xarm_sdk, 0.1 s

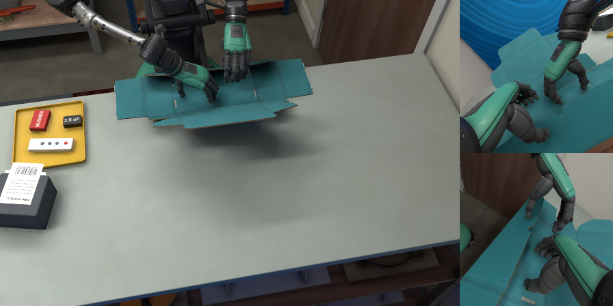R 536 -13 818, -4 -3 -100, 12 99 -3, 61, tips 15 9 125, 21 85 125, 3 84 125, -12 85 122, -28 87 109. L 512 84 859, 23 -19 -95, -96 10 -25, 66, tips 15 -3 124, 21 -84 125, 4 -84 125, -13 -84 122, -28 -87 109. Base. Camera 1481 -145 1885, -55 14 -82, 23 97 1
right.set_servo_cartesian([536.3, -13.1, 818.4, -178.3, -1.9, 173.0])
right.set_gripper_position(537)
right.move_thumb(15.2, 9.0, 124.5)
right.move_index(21.1, 85.4, 125.1)
right.move_middle(3.4, 83.9, 124.8)
right.move_ring(-12.4, 85.4, 121.7)
right.move_little(-27.8, 86.6, 109.4)
left.set_servo_cartesian([512.5, 84.0, 859.1, -165.1, -9.2, -98.2])
left.set_gripper_position(582)
left.move_thumb(14.8, -3.5, 123.9)
left.move_index(21.2, -84.2, 125.4)
left.move_middle(3.9, -84.2, 125.2)
left.move_ring(-12.5, -84.3, 121.6)
left.move_little(-27.7, -86.7, 109.4)
base.move(0.0, 0.0, 0.0)

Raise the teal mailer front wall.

right.set_servo_cartesian([535.3, -14.6, 807.3, -176.7, -2.9, 173.0])
right.set_gripper_position(569)
right.move_thumb(15.4, 8.9, 124.5)
right.move_index(21.1, 84.7, 125.0)
right.move_middle(4.0, 90.4, 127.5)
right.move_ring(-12.4, 85.2, 121.7)
right.move_little(-27.8, 87.6, 109.2)
left.set_servo_cartesian([503.4, 88.3, 863.0, -161.6, -9.6, -97.2])
left.set_gripper_position(445)
left.move_thumb(14.8, -19.5, 123.9)
left.move_index(21.1, -84.4, 125.4)
left.move_middle(3.9, -84.3, 125.2)
left.move_ring(-12.5, -84.1, 121.6)
left.move_little(-27.6, -86.7, 109.4)
base.move(0.1, 0.0, 0.0)
